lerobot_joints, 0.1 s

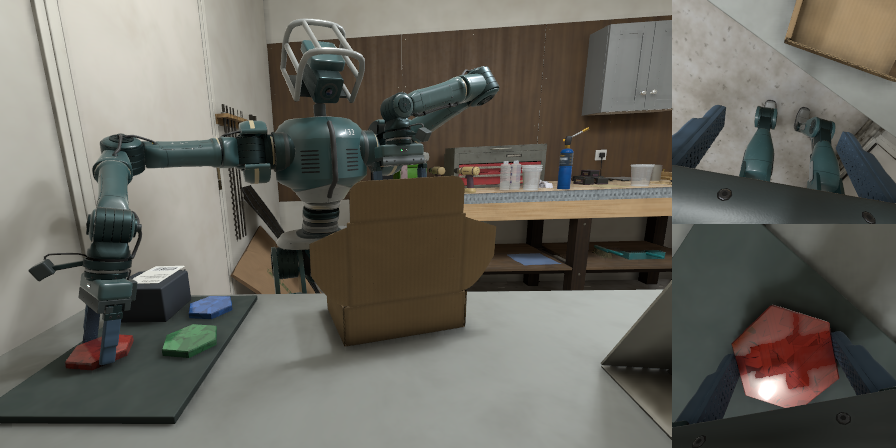R joints 98 75 -122 88 -102 60 -104, 450 -533 29, 15 -21 -97, -85 -53 -1, 86. L joints 127 36 -110 127 -70 75 -97, 343 111 231, 10 0 -99, -1 -100 -1, 105. Torso joints 427. Base. Camera 1067 -289 331, -93 29 -20, 31 95 -4
{"right_j1.pos": 97.6, "right_j2.pos": 74.9, "right_j3.pos": -122.2, "right_j4.pos": 87.6, "right_j5.pos": -102.3, "right_j6.pos": 60.3, "right_j7.pos": -103.6, "right_grip.pos": 78, "left_j1.pos": 126.9, "left_j2.pos": 36.2, "left_j3.pos": -110.4, "left_j4.pos": 126.7, "left_j5.pos": -70.2, "left_j6.pos": 75.3, "left_j7.pos": -97.0, "left_grip.pos": 95, "t1.pos": 427.4, "forward.pos": 0.0, "left.pos": 0.0, "turn_left.pos": 0.0}

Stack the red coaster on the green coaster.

{"right_j1.pos": 101.6, "right_j2.pos": 76.3, "right_j3.pos": -119.7, "right_j4.pos": 92.3, "right_j5.pos": -103.0, "right_j6.pos": 67.1, "right_j7.pos": -101.9, "right_grip.pos": 69, "left_j1.pos": 126.9, "left_j2.pos": 36.3, "left_j3.pos": -110.4, "left_j4.pos": 126.7, "left_j5.pos": -70.2, "left_j6.pos": 75.3, "left_j7.pos": -97.1, "left_grip.pos": 95, "t1.pos": 427.4, "forward.pos": 0.0, "left.pos": 0.1, "turn_left.pos": 0.0}
